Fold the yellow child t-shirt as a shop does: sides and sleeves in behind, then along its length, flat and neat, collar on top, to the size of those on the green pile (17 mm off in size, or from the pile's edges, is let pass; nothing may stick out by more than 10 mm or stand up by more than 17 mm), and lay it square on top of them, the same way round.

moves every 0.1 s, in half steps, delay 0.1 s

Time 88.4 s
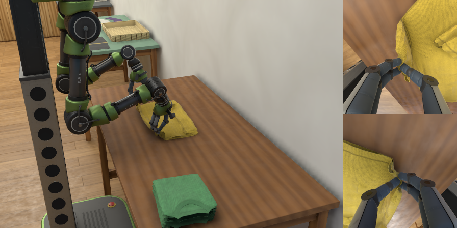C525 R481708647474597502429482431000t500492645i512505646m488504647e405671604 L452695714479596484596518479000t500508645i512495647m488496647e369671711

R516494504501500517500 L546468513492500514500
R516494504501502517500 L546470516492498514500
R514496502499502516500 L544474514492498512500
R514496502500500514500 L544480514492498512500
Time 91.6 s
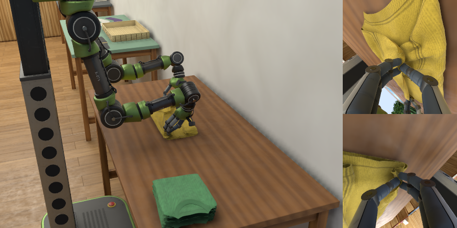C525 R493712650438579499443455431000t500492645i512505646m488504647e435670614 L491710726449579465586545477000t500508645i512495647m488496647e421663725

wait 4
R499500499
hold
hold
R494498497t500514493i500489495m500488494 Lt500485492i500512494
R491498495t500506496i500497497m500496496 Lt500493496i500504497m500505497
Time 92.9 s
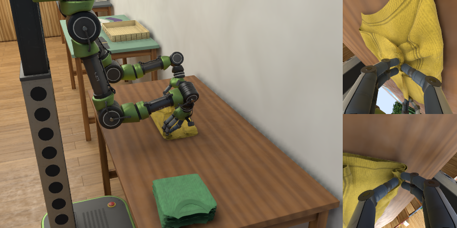C525 R492712650441580499442457431010t500486644i512513645m488512646e433671613 L491710726452581466587543478009t500514645i512488646m488488646e421664725

R497498500501502476500t500496501i500504501m500505501 L499496499512500481500t500504500m500495500
R499498501502502474500t500499500m500501500 L500496497513502477500m500499500
R499498501502502472500 L500496497515502475500
R499498501502502472500t500501500 L500496497515502475500
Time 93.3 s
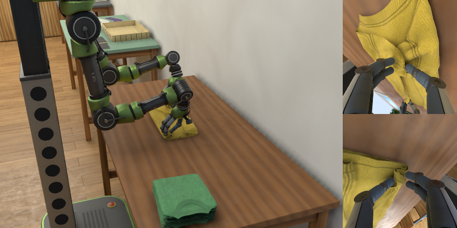C525 R492712650451587500437465431023t500479646i512519647m488520647e428672612 L492710726461587471592535480023t500521645i512481647m488480646e416666723

R497498503502502469500 L500496497516500474500
R497498503502502469500 L500496497515500473500
R497498503502502469500 L499496499515500473500
R499498501502502469500 L497496497515502473500
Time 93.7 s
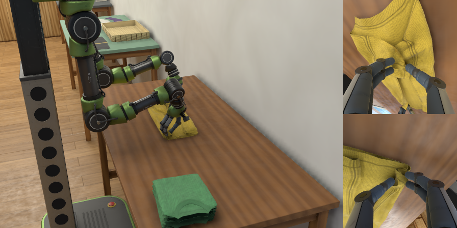C525 R493712651469595502430479432022t500480646i512519647m488519647e418672609 L492709726476595480596521483023t500521645i512481647m488481646e407669720

R499498501502502469500 L499496499516502474500
R499498501501502470500 L500496497515502475500
R499500501501502473500 L500498497513502477500
R497500503501502476500 L500498497514500480500
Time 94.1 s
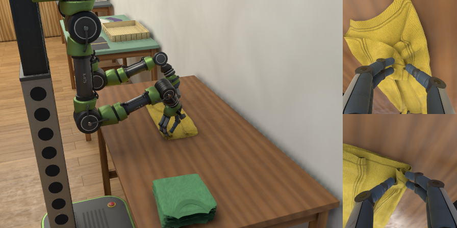C525 R493712651485599503427491432022t500480646i512519647m488519647e410672606 L493709726489599489598509483023t500521645i512481647m488481646e399671717

R496500502501502479500 L499498499511500483500
R497498500502500483500 L497498497509500484500
R497498500501500487500
L499498499
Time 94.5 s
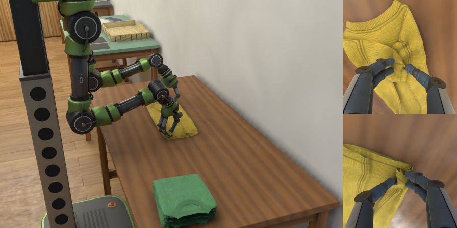C525 R493712651495600504426499433022t500480646i512519647m488519647e405671603 L493709726498600495599501483023t500521645i512481647m488481646e394672716

hold
hold
hold
hold
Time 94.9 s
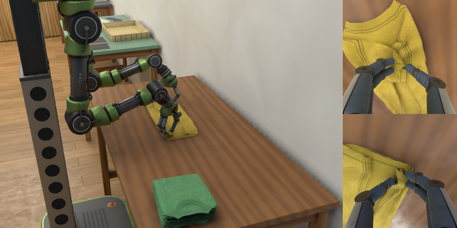C525 R493712651497600504426500433022t500480646i512519647m488519647e404671603 L493709726499600495599500483023t500521645i512481647m488481646e394672716

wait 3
R499500499501500499500 L497502500500500497500
R499502499503500494500 L497502500501500493500
R497502497504500493500 L496504499503502491500
R496502496504498490500 L494504500502502489500
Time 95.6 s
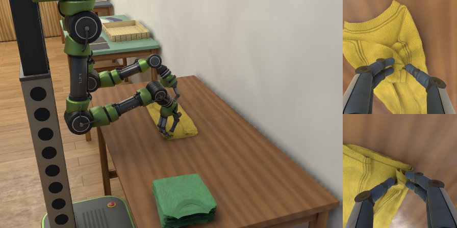C525 R493712651498600504426502433022t500480646i512519647m488519647e404671603 L493709726501600495599498483023t500521645i512481647m488481646e393672716

R496500496504498490500 L496506499502502489500
R496502499504498490500 L497506500502502489500
R497500500504498490500 L497504500501502490500
R500500500503498491500 L500502500501502493500
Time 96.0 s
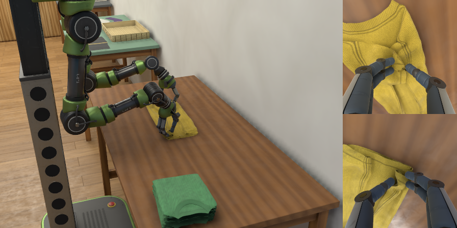C525 R493713651504600507427507432022t500480646i512519647m488519647e400670601 L493710726507600497598493482023t500521645i512481647m488481646e389672715

R500500500503498491500 L504500501501502493500
R503500500 L510500501501502493500
R504500501503498494500 L514500502501502493500
R507498501503498494500 L519500504501502493500
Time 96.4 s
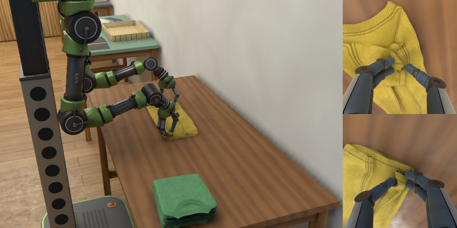C525 R493713651508599508428511432022t500480646i512519647m488519646e398670600 L494710726511599497597489480023t500521645i512481647m488481646e388672715

R509498503 L520500505
R509498503 L520500505
R507500504501498499500 L517498505
R506500503 L517498505
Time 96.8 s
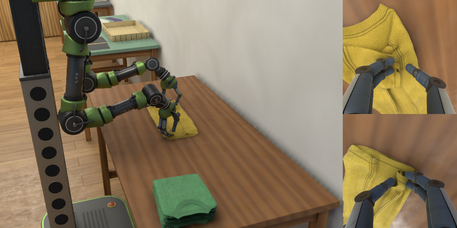C525 R495713652510599509429513431022t500480646i512519647m488519646e398670600 L497711727513599497597487480023t500521645i512481647m488481646e389672715

R506500503 L516500504
R504498501 L516500504
R504498501 L516498504
R504498501500498500500 L513498504
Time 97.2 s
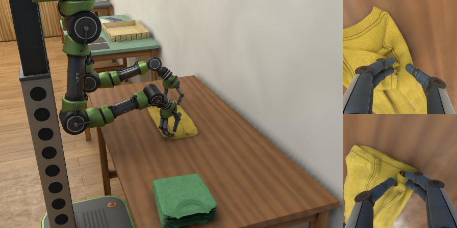C525 R496713652510599510429514431022t500480646i512519647m488519646e399670601 L501711728513599497597487480023t500521645i512481647m488481646e393672716

R504500501 L511498502
R504500501 L511498502
R504500501 L511498502
R504498501 L509498503
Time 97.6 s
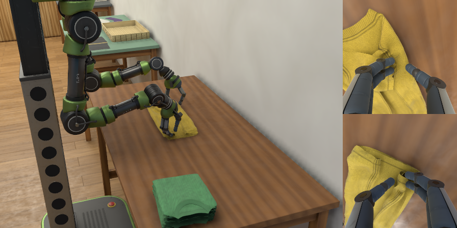C525 R497713652510599510430514430022t500480646i512519647m488519646e400670601 L503711729513599497597487480023t500521645i512481647m488481646e394671716

hold
hold
hold
hold
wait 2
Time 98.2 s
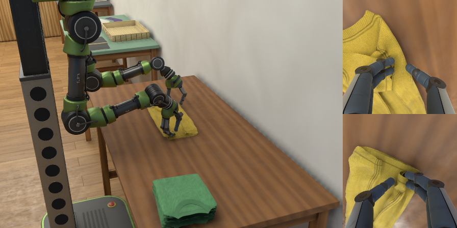C525 R498713653510599510430514430022t500480646i512519647m488519646e401670602 L504711729513599497597487480023t500521645i512481647m488481646e396671716

R501498499501498499500 L500498500
R503498500503498497500 L501498501
R506498500504498496500 L504496501
R507500501504498496500 L504494501500502500500
R510500501504496496500 L504492501
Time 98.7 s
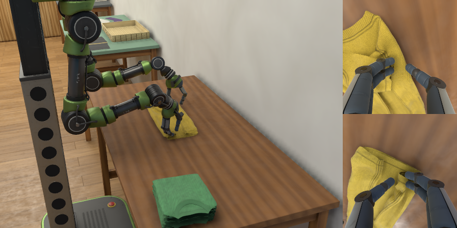C525 R499712653511599511431516429022t500480646i512519647m488519646e401670602 L504710729513599497597487479023t500521645i512481647m488481646e396671716

R511500502505496494500 L504492501501504501500
R513498501505496494500 L503492500500504503500
R513498501505496494500 L501490501500506503500
R513498501504494496500 L500490500
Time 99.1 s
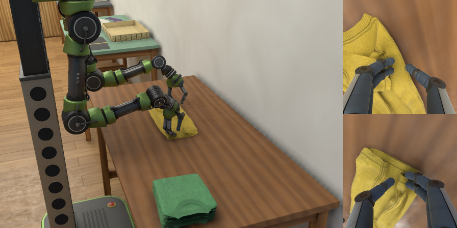C525 R501713653513598514433520428022t500480646i512519647m488519646e401670602 L505709729512599497597488477023t500521645i512481647m488481646e398671717

R516498501504494496500 L499488501501506501500
R517498502504496496500 L499488501501508501500
R518498501504496496500 L499486501500510503500
R518500501504496496500 L497486500502512504500
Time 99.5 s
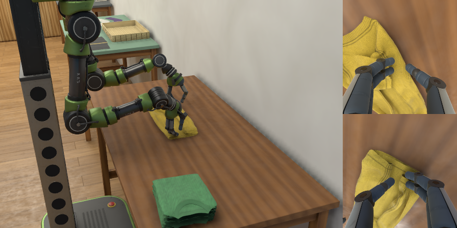C525 R503712653515597517435523427022t500480646i512519647m488519646e402671603 L505708729511599497596489474023t500521645i512481647m488481646e399671717

R518498501503496497500 L497486500502514504500
R518498501503494497500 L496484502502516504500
R518498501 L494484503502518504500
R514498500501492499500 L494484503502520504500
